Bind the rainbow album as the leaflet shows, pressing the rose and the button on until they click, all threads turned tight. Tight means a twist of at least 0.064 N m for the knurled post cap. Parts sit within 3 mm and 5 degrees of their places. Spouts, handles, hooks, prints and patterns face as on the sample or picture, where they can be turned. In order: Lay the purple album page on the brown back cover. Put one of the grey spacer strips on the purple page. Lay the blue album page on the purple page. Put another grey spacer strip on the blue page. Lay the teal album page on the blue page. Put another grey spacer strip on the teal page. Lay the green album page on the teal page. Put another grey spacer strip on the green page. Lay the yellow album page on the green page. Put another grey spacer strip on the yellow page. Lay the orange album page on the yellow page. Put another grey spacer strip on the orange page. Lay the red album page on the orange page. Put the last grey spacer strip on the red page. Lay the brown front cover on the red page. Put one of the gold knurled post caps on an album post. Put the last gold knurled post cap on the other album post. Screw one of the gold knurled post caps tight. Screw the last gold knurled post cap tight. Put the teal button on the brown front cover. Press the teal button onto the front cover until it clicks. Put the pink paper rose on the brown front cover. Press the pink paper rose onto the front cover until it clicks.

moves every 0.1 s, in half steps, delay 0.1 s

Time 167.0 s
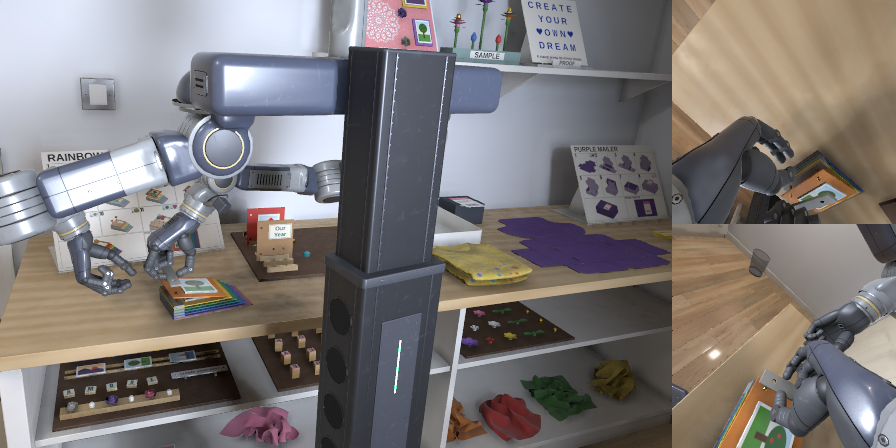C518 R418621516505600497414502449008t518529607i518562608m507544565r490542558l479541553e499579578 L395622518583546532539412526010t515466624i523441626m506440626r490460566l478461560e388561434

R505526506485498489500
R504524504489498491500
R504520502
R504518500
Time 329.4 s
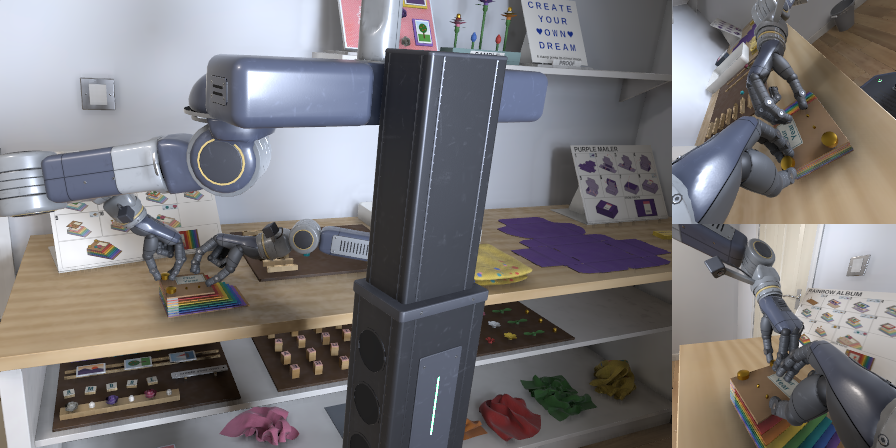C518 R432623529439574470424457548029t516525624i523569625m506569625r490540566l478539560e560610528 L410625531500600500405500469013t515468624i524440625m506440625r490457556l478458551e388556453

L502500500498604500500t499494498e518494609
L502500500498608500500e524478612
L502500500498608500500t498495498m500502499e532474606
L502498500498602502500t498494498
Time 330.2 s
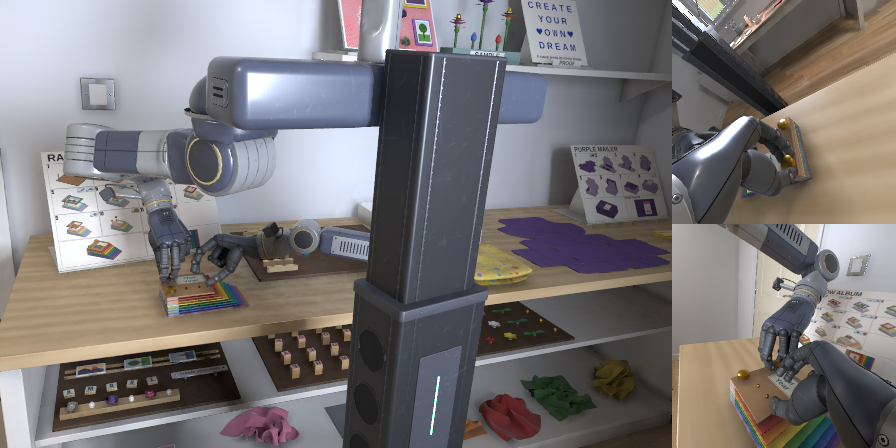C518 R432623529439574470424457548029t516525624i523569625m506569625r490540566l478539560e560611528 L410625532501600500442500581012t515467624i525440625m506440625r490457556l478458551e397550485

Lt499493498i498505498m500503499
Lt499497499i499503499m500501500
L502498500500500500500t499498499i499502499
Rt493486501 Lt500499500i500501500m500501500
L502500498500496500500t500499500i500499500m500500499
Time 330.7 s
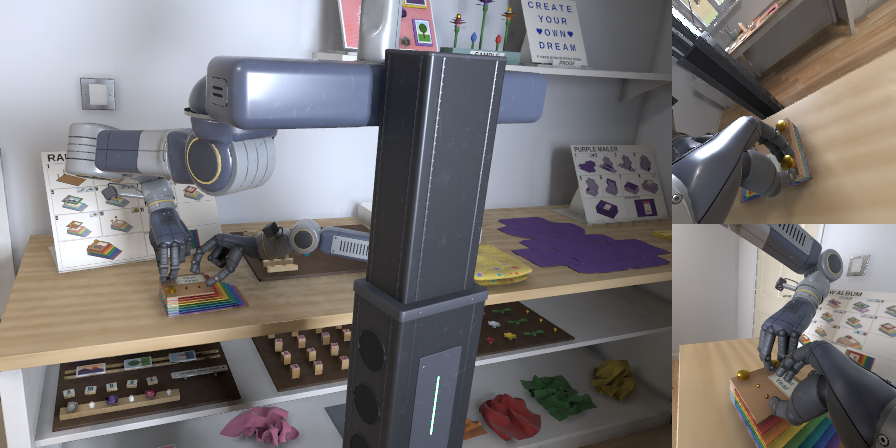C518 R432623529439574470424457548029t516525624i523569625m506569625r490540566l478539560e560611528 L410625532500600500443500582014t515468624i524439626m506439626r490457556l478458551e397550485

L502500498500490500500t500501500i500499500m500498500
L500498500500482500500t500503500i500497500m500497500
L500496500500464500500t500504500i500496500m500495500e490500483
Rt493486500 L502494498500444500500t500506500i500492500m500493500r500500503l500500502
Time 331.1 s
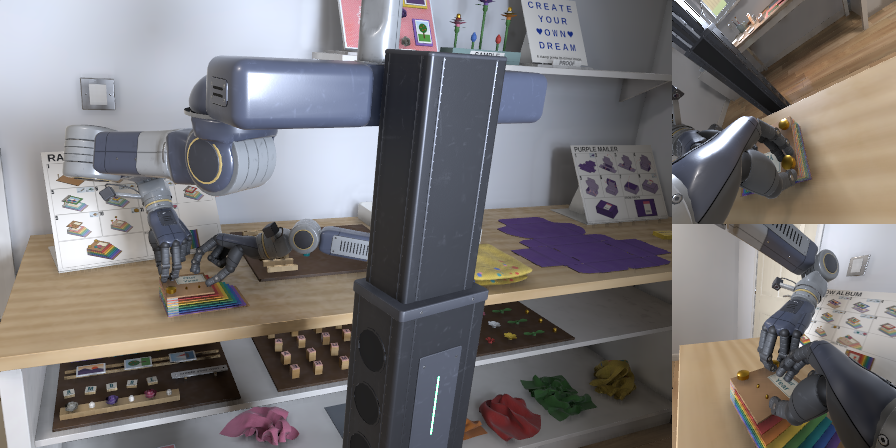C518 R432623529439574470424457548029t516525624i523569625m506569625r490540566l478539560e560611528 L411625532500600500431500572020t515471624i524436626m506436626r490457556l478458551e395551483

L500490496500422502500t500504500i499494500r500502506l501502505e474508438
L500488496500402500500i499497500r500501504l500501503e468506417
L500488498502394500500r500503504l501502505e469504400
L500490498502394500500r500502504l501501504e474504396
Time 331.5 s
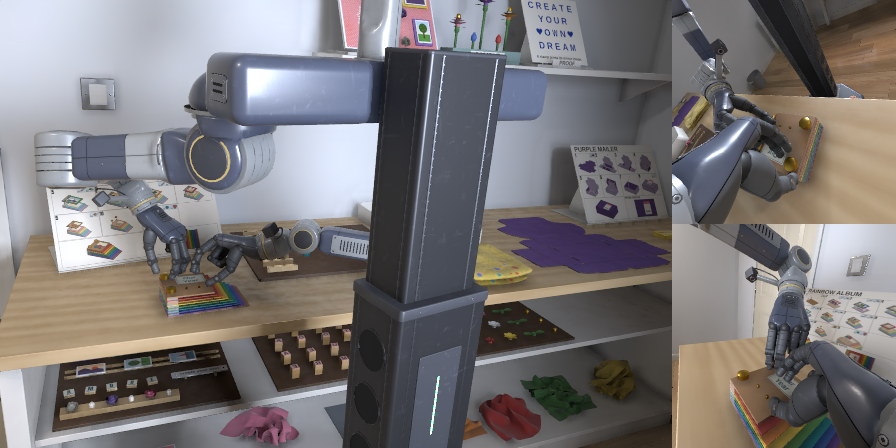C518 R432623529439574470424457548029t516525624i523569625m506569625r490540566l478539560e561610528 L410623532499600500401499510029t515475624i523431626m506431626r490459561l478460556e389552465

L502494498500400500500l501501503e485504397
L502498498500406500500l500500502e492496408
Rt493487501 L502500500502412500500r500499501l500500501
L502498500502416500500r500499501e500480432
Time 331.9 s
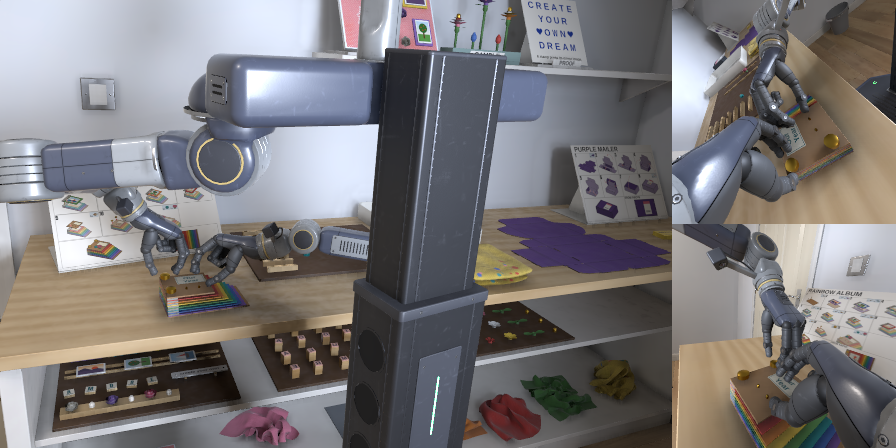C518 R432623529439574470424457548029t516525624i523569625m506569625r490540566l478539560e560610528 L410622531500600500419499441030t515475624i523431626m506431626r490460565l478461559e386551445

L502498500500424500500
L502500500500430500500e498446476
L502500500500438500500
L500498500500444500500
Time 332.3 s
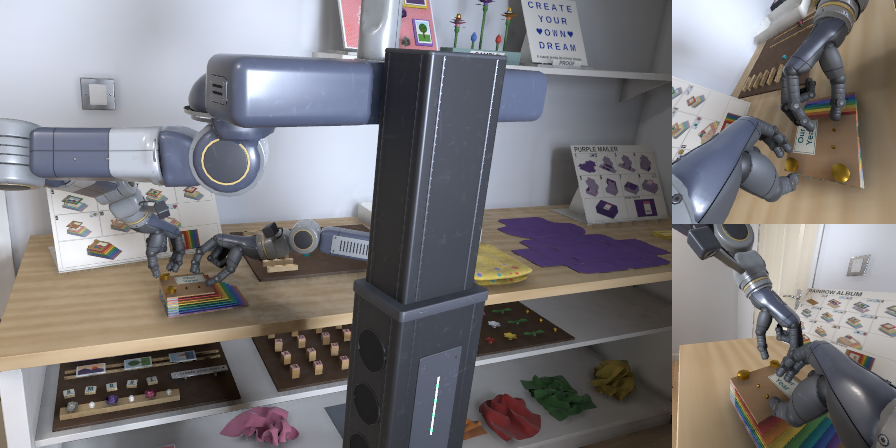C518 R432623529439574470424457548029t516525624i523569625m506569625r490540566l478539560e560611528 L410622531500600499461499408030t515475624i523431626m506431626r490460566l478461559e386540439

Rt492487502 L502498500502452500500
L504498500502460500500e505440532
Rt492488502 L504500500500464500500e501490510
L504500500500462500500
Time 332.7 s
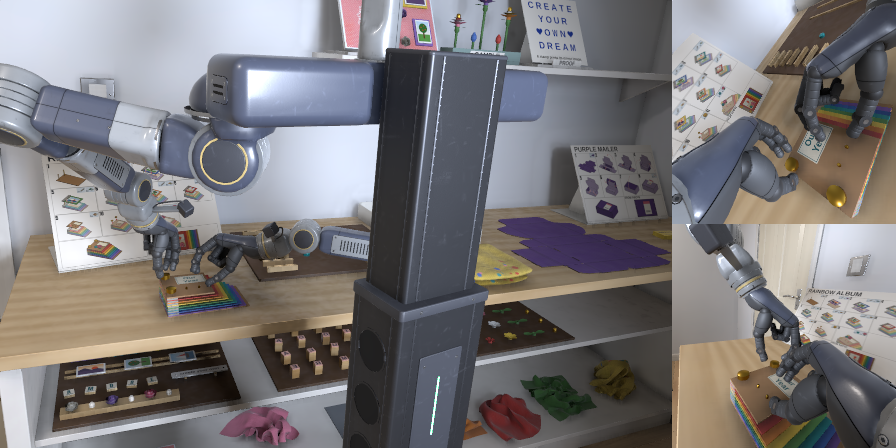C518 R432623529439574470424457548028t516525625i523569625m506569625r490540566l478539560e560610528 L411622531499600499492499400030t515475624i523431626m506431626r490460566l478461559e387528443

L500500500500456500500
Rt493486500 L498498502500450500500
Rt493486500 L498500502500446500500
L498500502502440502500e503570508
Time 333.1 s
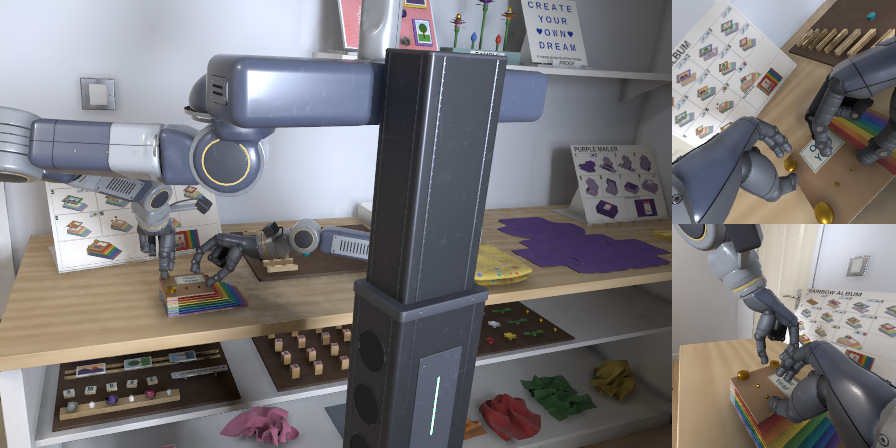C518 R432623529439574470424457548028t515525625i523569625m506569625r490540566l478539560e560610528 L411622531500600499529499404030t515475624i523431626m506431626r490460566l478461559e386545439

Rt493486500 L500502500502432502500
L502506500500426500500e507562550
Rt493486500 L502510500498422500500
L502512502498418500500
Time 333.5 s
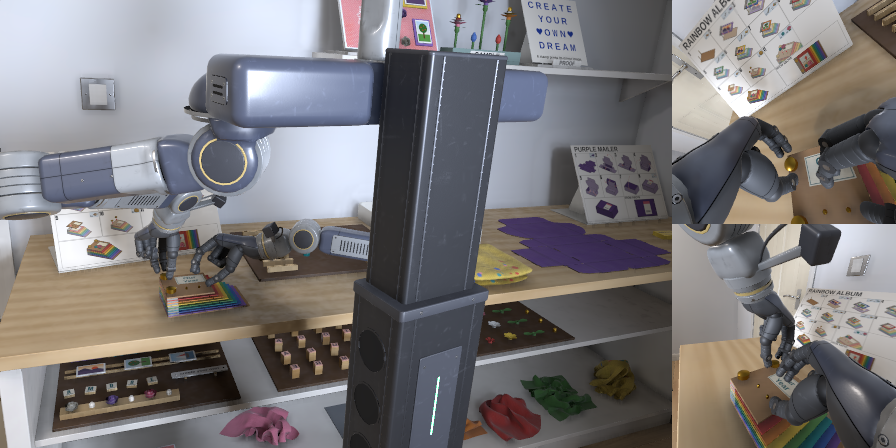C518 R432623529439574470424457548029t515525624i523569625m506569625r490540566l478539560e560610528 L411623531500600500575500434030t515475624i523431626m506431626r490460566l478461559e388559448

L502512500498422500500e519544581
L502508500498436502500e517522571
L502504500500456502500e515516549
L502502498500480500500
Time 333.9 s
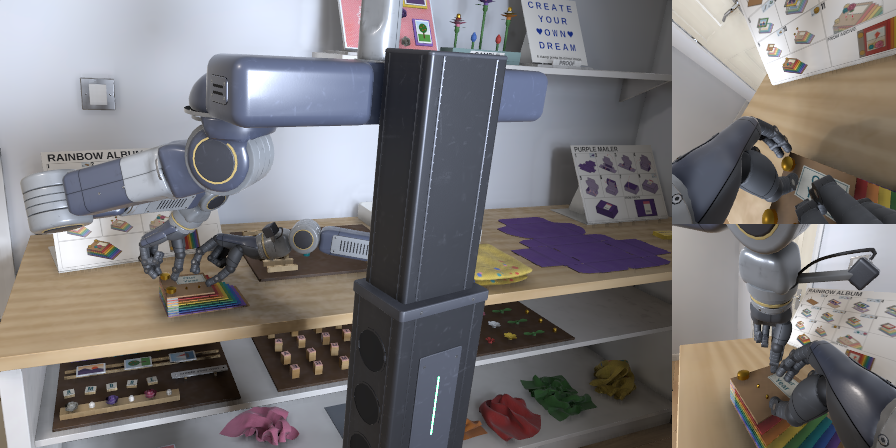C518 R432623529439574470424457548029t516525624i523569625m506569625r490540566l478539560e560610528 L411625532500600500596500474030t515475624i523431626m506431626r490460566l478461559e391566460

L502500498
L502500500498500500500
hold
hold
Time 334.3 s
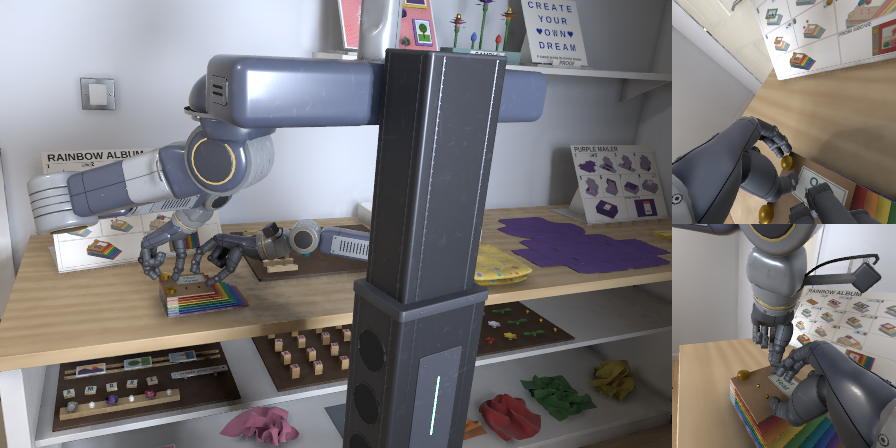C518 R432623529439574470424457548029t516525624i523569625m506569625r490540566l478539560e560611528 L411625531500600500598500479030t515475624i523431626m506431626r490460566l478461559e392567463

Le505516493
Le517544484
Le526564480
Le534570481
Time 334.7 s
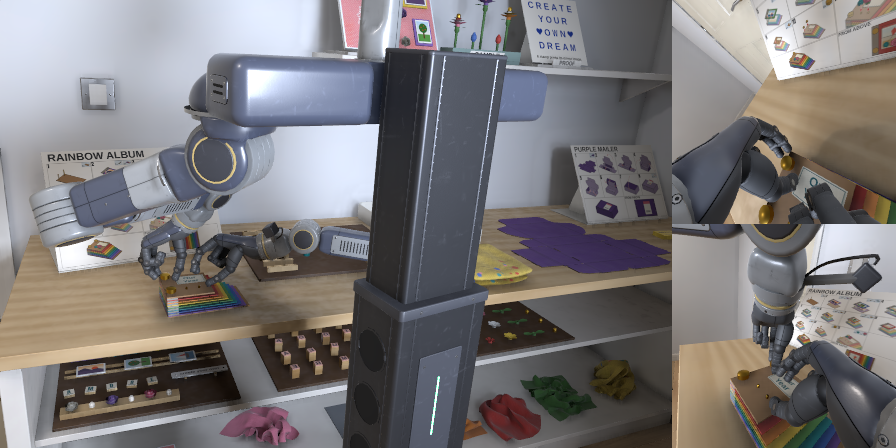C518 R432623529439574470424457548029t516525624i523569625m506569625r490540566l478539560e560610528 L411625531500600499598500479030t515475624i523431626m506431626r490460566l478461559e394571461

Le539568482
Le543564484
Le547562488
Le549558489
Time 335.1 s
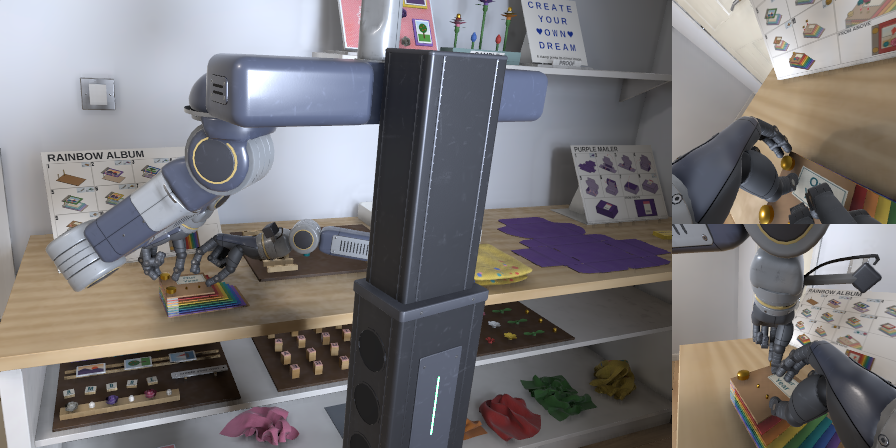C518 R432623529439574470424457548029t516525624i523569625m506569625r490540566l478539560e560610528 L411625531500600499598500479030t515475624i523431626m506431626r490460566l478461559e402586457

Le552554493
Le550546495
hold
Rt493487501
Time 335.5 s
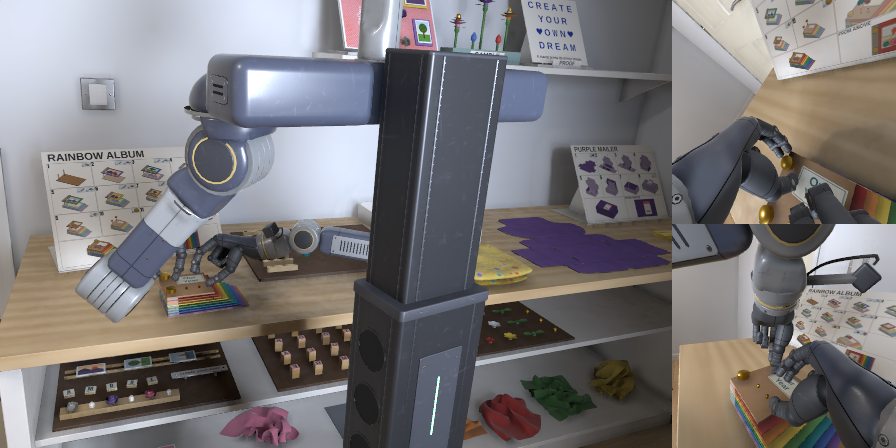C518 R432623529439574470424457548029t516525624i523569625m506569625r490540566l478539560e560610528 L411625531500600499598500479030t515475624i523431626m506431626r490460566l478461559e414599455

hold
hold
L500500500502502500500t500495500i500506500m500506500
hold
L500498500502504500500t500495500i500506500m500506500
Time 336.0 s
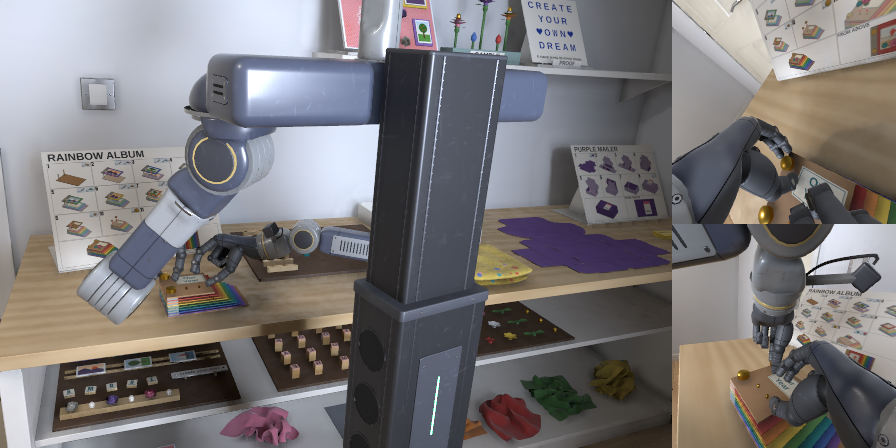C518 R432623529439574470424457548029t516525624i523569625m506569625r490540566l478539560e560610528 L411625532500600500598500478023t515472624i524434626m506435626r490460566l478461559e414599455

L500498500500510500500t500496500i500501500m500504500
L500500498500518500500t500500499i500502500m500501500
L502500498500526500500t501489497i499507498m500506497r500500499l501500499
L502500498500546500500t502480493i499512496m499510495r500500497l501500497
